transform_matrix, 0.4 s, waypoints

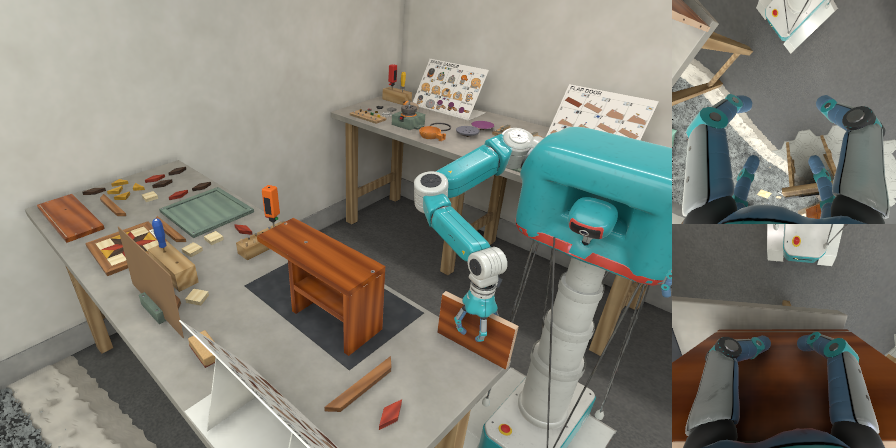R 459 -97 69, 0 0 -100, 65 76 0, 43, tips 0 -29 123, 28 0 123, 0 28 123, -29 0 123. L 370 296 344, 1 -2 -100, -100 -7 -1, 91, tips 0 53 123, 52 0 123, 0 -52 123, -52 0 123. Base. Camera 1348 330 967, -58 -62 -52, -72 69 -2
right matrix: -0.759 0.651 0.001 0.459 0.651 0.759 0.003 -0.097 0.001 0.003 -1.000 0.069; gripper: 0.043; thumb: 0.000 -0.029 0.123; index: 0.028 0.000 0.123; middle: 0.000 0.028 0.123; ring: -0.029 0.000 0.123
left matrix: 0.070 -0.998 0.007 0.370 -0.997 -0.070 -0.018 0.296 0.019 -0.006 -1.000 0.344; gripper: 0.091; thumb: 0.000 0.053 0.123; index: 0.052 0.000 0.123; middle: 0.000 -0.052 0.123; ring: -0.052 0.000 0.123
base: 0.000 0.000 0.000

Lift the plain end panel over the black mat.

right matrix: -0.759 0.651 0.002 0.459 0.651 0.759 0.003 -0.096 0.000 0.004 -1.000 0.069; gripper: 0.021; thumb: 0.000 -0.016 0.123; index: 0.016 0.000 0.123; middle: 0.000 0.016 0.123; ring: -0.016 0.000 0.123
left matrix: 0.070 -0.998 0.007 0.371 -0.997 -0.070 -0.018 0.296 0.019 -0.006 -1.000 0.344; thumb: 0.000 0.052 0.123; index: 0.053 0.000 0.124
